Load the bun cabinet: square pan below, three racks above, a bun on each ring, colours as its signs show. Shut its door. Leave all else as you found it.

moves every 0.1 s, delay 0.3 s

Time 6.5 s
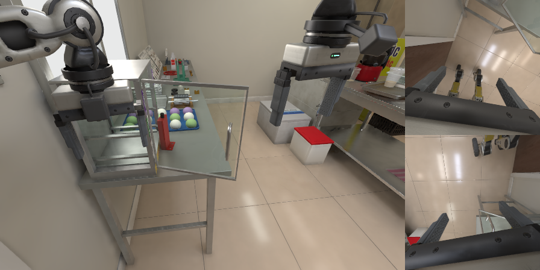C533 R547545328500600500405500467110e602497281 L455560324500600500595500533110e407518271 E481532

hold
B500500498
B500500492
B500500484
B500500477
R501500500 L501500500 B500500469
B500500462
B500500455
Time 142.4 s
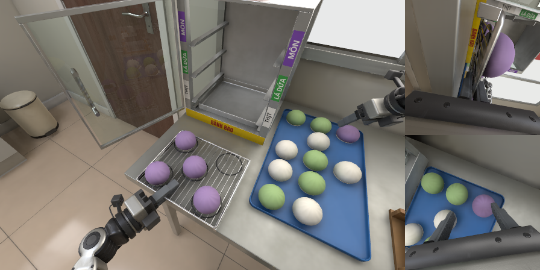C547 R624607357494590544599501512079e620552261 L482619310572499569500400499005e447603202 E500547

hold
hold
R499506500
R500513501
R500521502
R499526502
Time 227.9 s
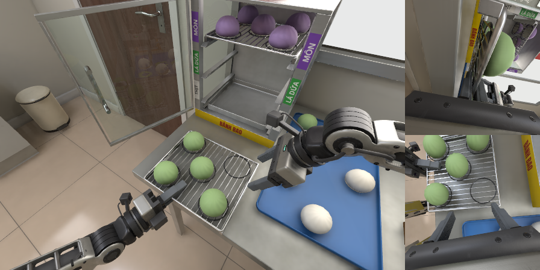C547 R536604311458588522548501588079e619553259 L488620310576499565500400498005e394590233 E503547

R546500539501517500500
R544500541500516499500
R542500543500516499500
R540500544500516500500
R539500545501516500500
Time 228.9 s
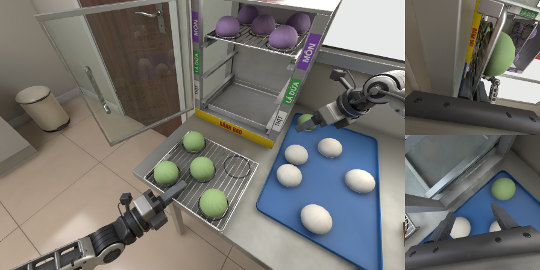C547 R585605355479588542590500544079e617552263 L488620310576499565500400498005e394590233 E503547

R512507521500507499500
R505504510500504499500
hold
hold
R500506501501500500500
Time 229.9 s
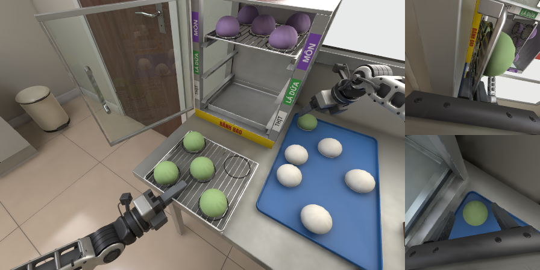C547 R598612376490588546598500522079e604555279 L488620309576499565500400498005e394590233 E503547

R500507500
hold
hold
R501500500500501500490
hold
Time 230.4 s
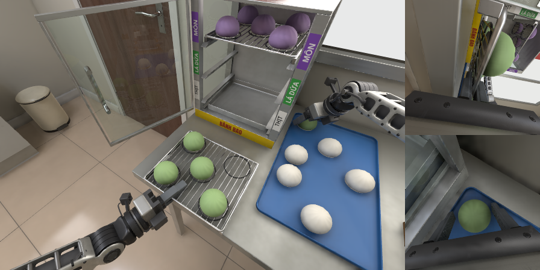C547 R598622376489588546597500523079e601559280 L488620309576499565500400498005e394590233 E503547

R500500500500500500500
hold
hold
R500501500
R500502500
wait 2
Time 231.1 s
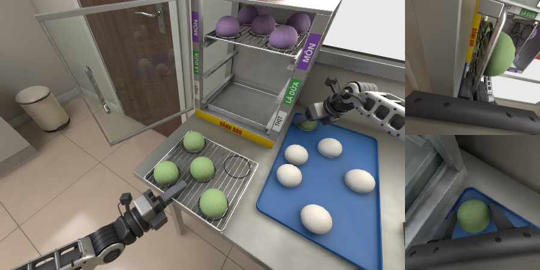C547 R598623376490588546598500522069e601559280 L488620309576499565500400498005e394590233 E503547

R499500499500500500497
hold
hold
R501500500
R501500500500500500496
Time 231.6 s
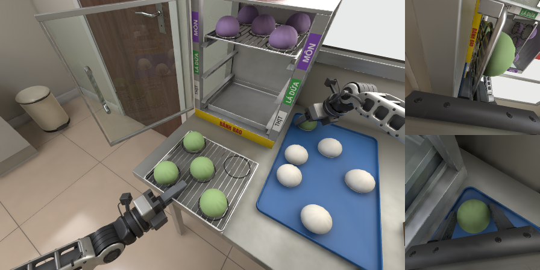C547 R598623376490588546598500522068e601560280 L488620309576499565500400498005e394590233 E503547

hold
hold
R500500500500500500495
hold
hold
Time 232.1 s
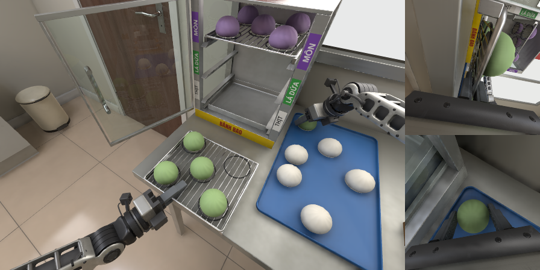C547 R598623376490588546598500522064e601560280 L488620310576499565500400498005e394590233 E503547

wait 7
R500492499
R500483498
R499471494
R496464488
R491464476e528481478
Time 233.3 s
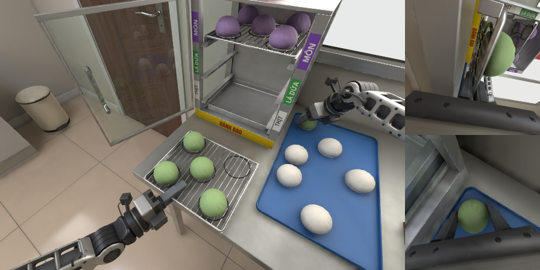C547 R598621376490588546598500522061e601559280 L488620309576499565500400498005e394590233 E503547

R485471463e531483469
R479480454
R475488450
R470495450
R465499452
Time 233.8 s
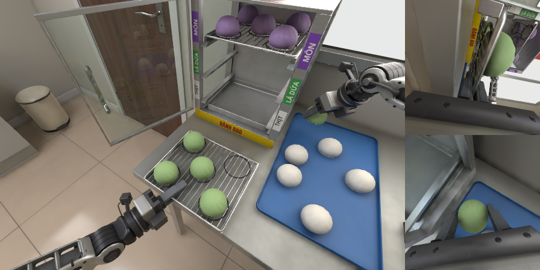C547 R593604363490588547598499522061e614551269 L488619310576499565500400498005e394590233 E503547

R460500456
R456500460
R452501465
R449501471
R446501478
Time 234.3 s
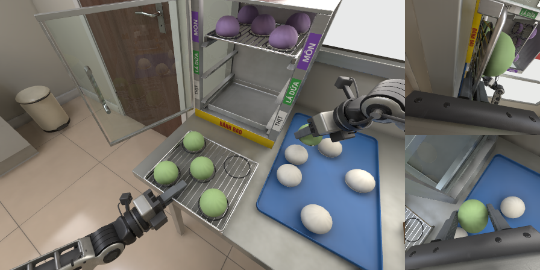C547 R574601338490588547598499522061e622548254 L488619310576499565500400498005e394590233 E503547

R443501484e477515534
R442502490e469516540 L500498500
R444503495
R451508498
R462512500
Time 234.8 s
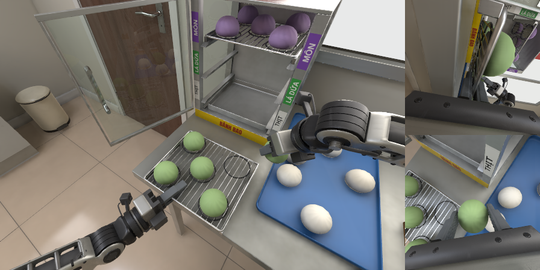C547 R545602325490588547598500522061e616554264 L488620309576499565500400498005e394590233 E503547

R478514500
R491512500
R497507500
hold
hold
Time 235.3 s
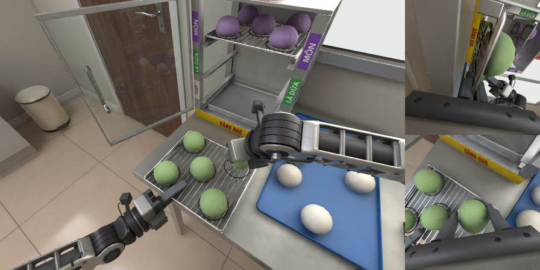C547 R525608324490588546598500522061e600563279 L488619309576499565500400498005e394590233 E503547

hold
R500503500
R500507500499500500500
R500512500
R500515500
R501513500
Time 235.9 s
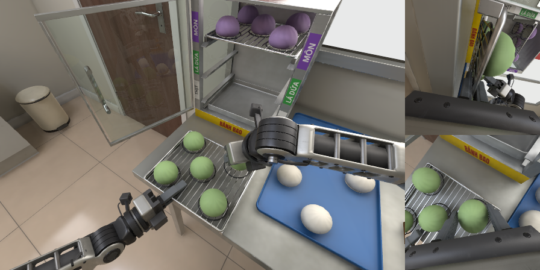C547 R525610325490588546598500522061e599564278 L488619310576499565500400498005e394590233 E503547

R501509500500500500518
R500505500
hold
hold
hold
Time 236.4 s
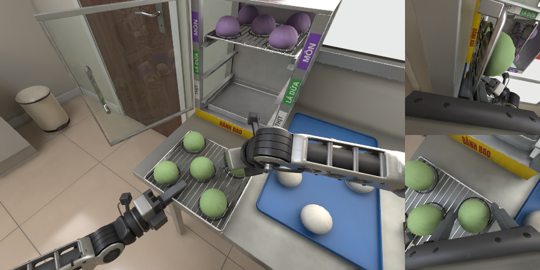C547 R525616325490588545598500522079e599567277 L488620309576499565500400499005e394590233 E503547

hold
R501489499
R502478499499500500500
R509467496497501500500e508481504
R519461492494503499500 L500497500
R533465485490506499500 L501493502
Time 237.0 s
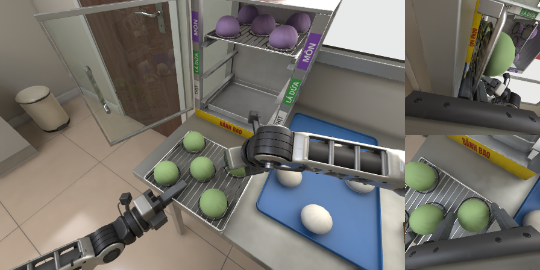C547 R525613325490589545598500522079e599567277 L488619309576499565500400498005e394590233 E503547

R544474480486508499500 L502487504
R551486477483509499500 L503478507
R554495475482510498500 L504471510
R555499474482510498500 L504462514
R553500475483510498500 L505456516
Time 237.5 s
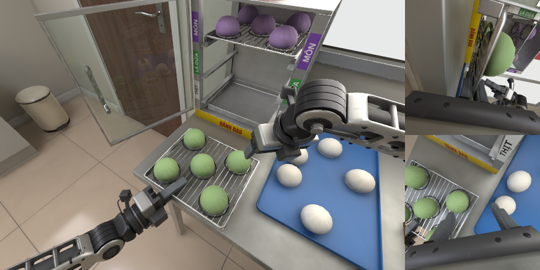C547 R541596318494595530599502512079e608555274 L488616311576499565500400499005e394590233 E503547

R541501480487508499500 L506454517
R527501486491505499500 L506455517502500497500
R514500493495502499500 L505455517
L506456517
L506462516
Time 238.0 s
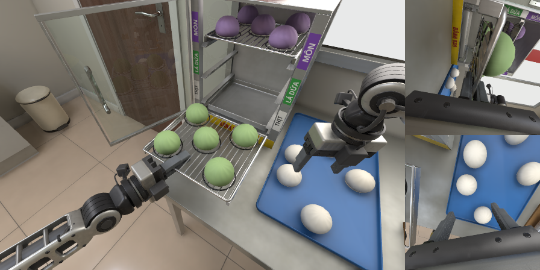C547 R565596306499600504600501496079e621548258 L490598318576500565501400499005e395591234 E503547

L505469513
L504478509
L503485506
L501492503
hold
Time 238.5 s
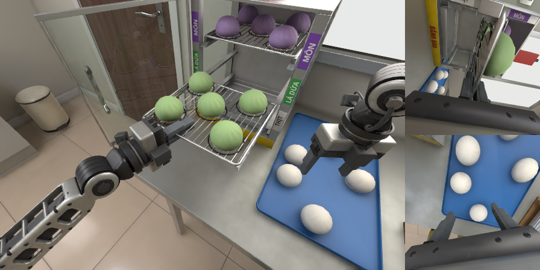C547 R569596304500600500600500494079e622547256 L494576328576499565500400499005e403596241 E503547

hold
L504499504502500498500
L509498511
L515497520502500498500
L520498527502500498500
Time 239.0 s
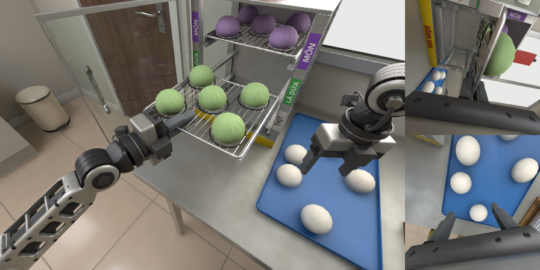C547 R569596304500600500600500494079e622547256 L494574329576498565499400498005e405597243 E503547

L522499531
L522498533
L521498533
L521498533
L522498533
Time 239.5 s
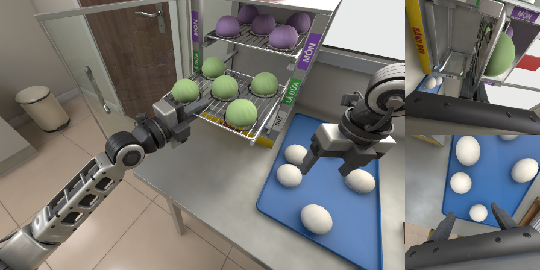C547 R569596304500600500600500494079e622547256 L504574342576497565499400497005e415599255 E503547

L522497533
L522498533
L521498533
L521498533
L521497532
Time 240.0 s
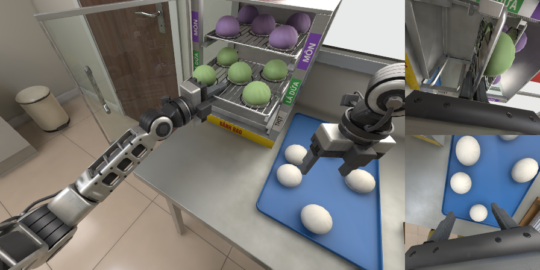C547 R569596304500600500600500494079e622547256 L516574361576497565498400497005e426595272 E503547

L520498529
L517498525
L512499521500500499500
L508500517
L503502511
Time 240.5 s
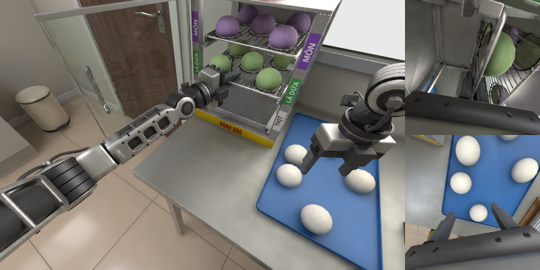C547 R569596304500600500600500494079e622547256 L528574378576497565498400497005e435582290 E503547

L501503504500499500517
L500501501
L500501499500500500500
hold
L499502500
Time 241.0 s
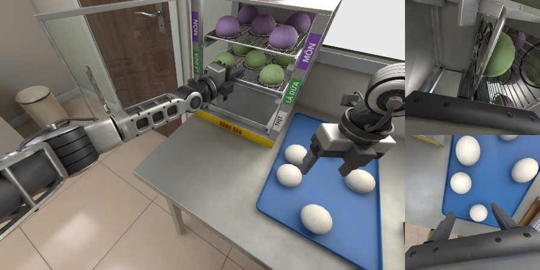C547 R569596304500600500600500494079e622547256 L532576385576498565499400499006e438569299 E503547

hold
hold
hold
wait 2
L501501500
hold
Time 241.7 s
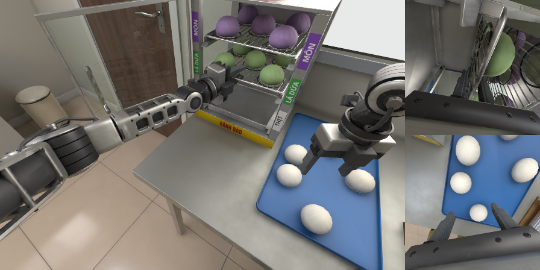C547 R569596304500600500600500494079e622547256 L532576385576498565499400499022e438569299 E503547

hold
hold
L495500496
L490500491
L482501484
L475501478
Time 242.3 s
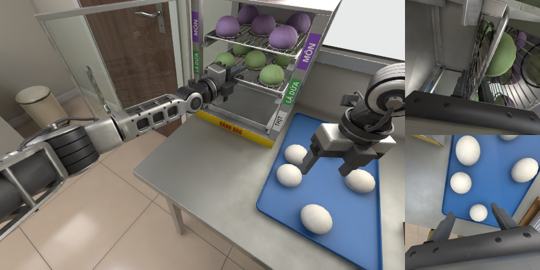C547 R569596304500600500600500494079e622547256 L532576384576498565499400499022e438569300 E503547

L468502474500499500500
L463503474500497500505
L459505474500494499500
L456507475500490499500
L452510476500488500503
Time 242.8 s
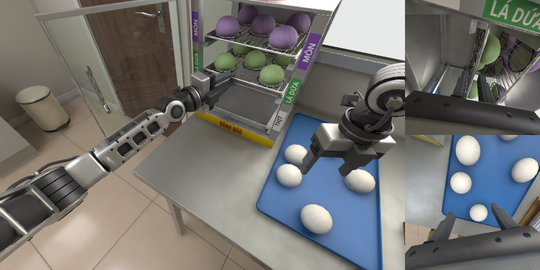C547 R569596304500600500600500494079e622547256 L519577374575499566499400499023e430585286 E503547

L451511476500487500500
L450511476500487500500
L450510476500487499500
L450510476500486499500
L451511476500486500500
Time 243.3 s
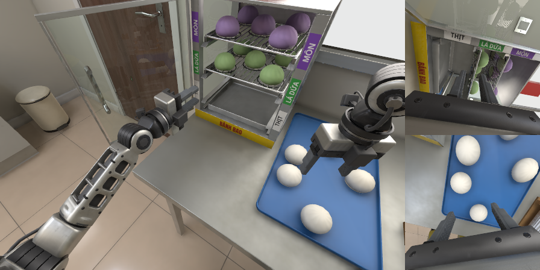C547 R569596304500600500600500494079e622547256 L493582360560499580500400499030e425602259 E503547

L453510476500487500500
L458509479500489499500
L469507484500492499500
L480504490500494499500
L490502496
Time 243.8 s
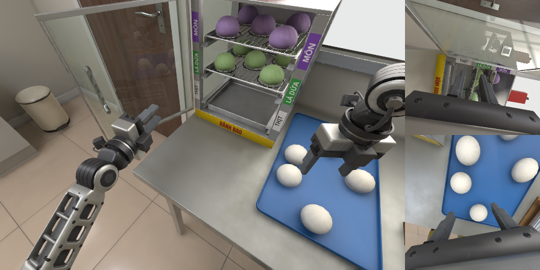C547 R569596304500600500600500494079e622547256 L465587347539500592501400500030e423606232 E503547

hold
hold
L501500500
hold
hold
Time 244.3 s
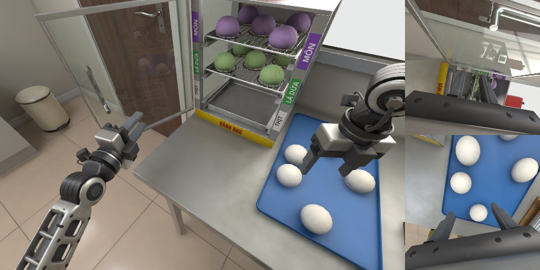C547 R569596304500600500600500494079e622547256 L458589343532500595500400500030e423605223 E503547

B499500498
B496500492
B492500482
B488500472
R501500499 B484501464
L501500500 B481501456
B477501448
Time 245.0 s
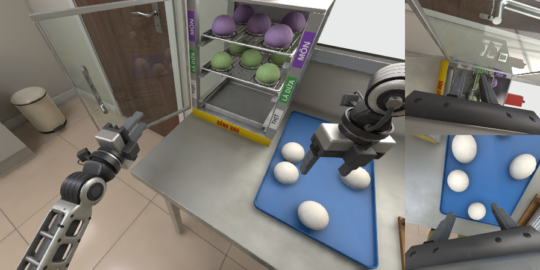C547 R569596304500600500600500494079e622547256 L458589343532500595500400500030e423605223 E503547

B474501441
B472502435
B470502430
R500500500 L500500500 B468502426
R501500499 B466502422
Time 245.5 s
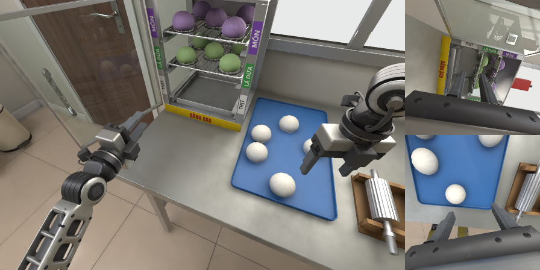C547 R569596304500600500600500494079e622547256 L458589343532500595500400500030e423605223 E503547

B465503420
B465503420
L500500500 B466503420
B466502421
B467502424
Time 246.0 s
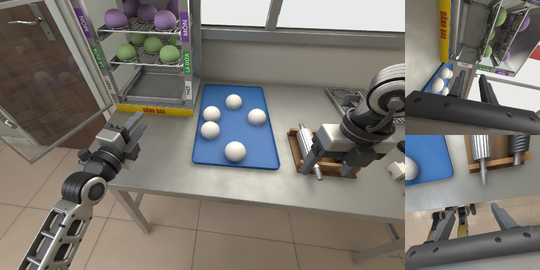C547 R569596304500600500600500494079e622547255 L458589344532500595500400500030e423605223 E503547

B468502428
B471502432
B473502438
B476501444
B479501451
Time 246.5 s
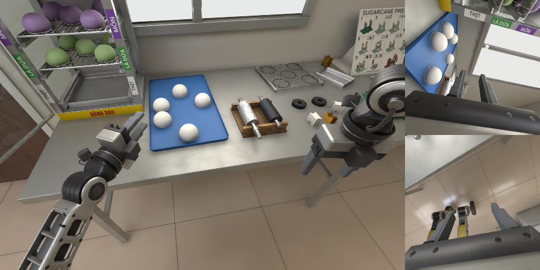C547 R569596304500600500600500494079e622547255 L458589344532499595500400500030e424605223 E503547

R499500501 L499500500 B482501459
B486501468
B490500477
B494500486
R500500501 L499500500
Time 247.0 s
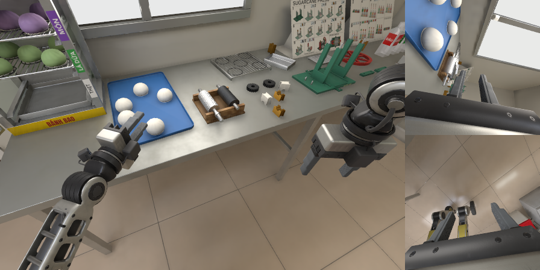C547 R569596304500600500600500494079e622547256 L458589344532500595500400500030e424605223 E503547

hold
hold
hold
hold
B503500496
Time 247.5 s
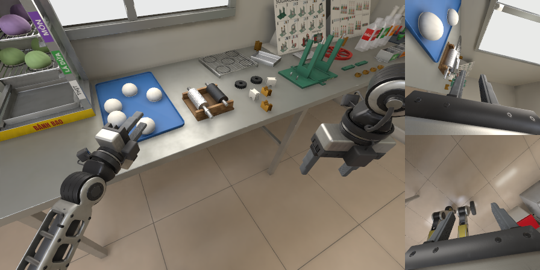C547 R569596304500600500600500494079e622547256 L458589343532500595500400500030e423605223 E503547

B513500486
B525499472
R501501501 L501501502 B537499458
B547498447
B555497438
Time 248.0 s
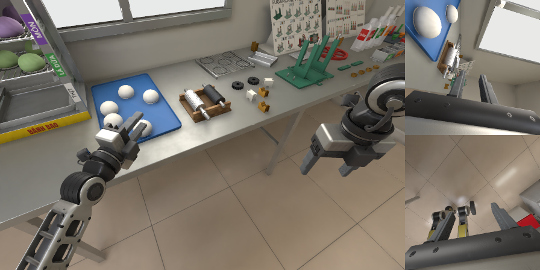C547 R569596304500600500600500494079e622547256 L458589344532499595500400499030e423605221 E503547

L501501501 B561496432
R501501500 B563496429
B563496429
B560496431
B556496437
